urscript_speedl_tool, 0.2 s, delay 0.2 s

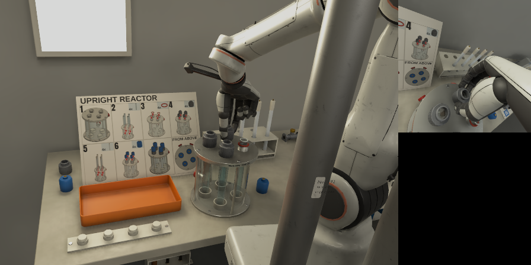R 117 414 926, 0 100 0, 38 0 92, 37, tips 21 38 177, 34 96 178, 9 96 178, -14 57 93, -30 56 84. Base. Camera 642, 3 42 91, 100 -7 0

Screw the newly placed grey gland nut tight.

speedl(in_tool([0.003, -0.004, -0.002, -0.01, 0.01, 1.05]), a=5)
rq_move(221)
set_thumb([0.009, 0.113, -0.034])
set_index([-0.008, -0.056, -0.013])
set_middle([0.000, -0.055, -0.022])
set_ring([0.001, 0.000, -0.017])
set_little([0.004, 0.000, -0.018])
set_base([0.000, 0.000, 0.00])
